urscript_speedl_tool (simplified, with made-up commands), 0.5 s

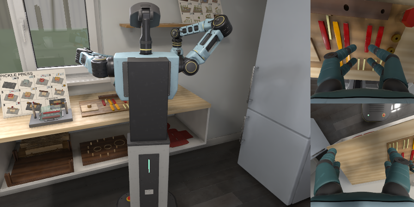R 143 340 1465, 0 100 0, -100 0 -10, 112, tips 19 -66 131, 19 66 131, -19 66 131, -19 -66 131. L -257 547 1603, 0 100 -1, 90 1 44, 25, tips 19 21 131, 19 -20 131, -19 -21 131, -19 20 131. Base. Camera 656, 0 38 92, 100 -1 0

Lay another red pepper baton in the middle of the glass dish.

right: speedl(in_tool([0.000, 0.000, 0.000, 0.00, 0.00, 0.00]), a=5)
right: rq_move(0)
right: set_thumb([0.000, 0.000, 0.000])
right: set_index([0.000, 0.000, 0.000])
right: set_middle([0.000, 0.000, 0.000])
right: set_ring([0.000, 0.000, 0.000])
left: speedl(in_tool([0.000, 0.010, 0.065, 0.01, -0.01, 0.04]), a=5)
left: rq_move(198)
left: set_thumb([0.000, 0.000, 0.000])
left: set_index([0.000, 0.000, 0.000])
left: set_middle([0.000, 0.000, 0.000])
left: set_ring([0.000, 0.000, 0.000])
set_base([0.000, 0.000, 0.000])
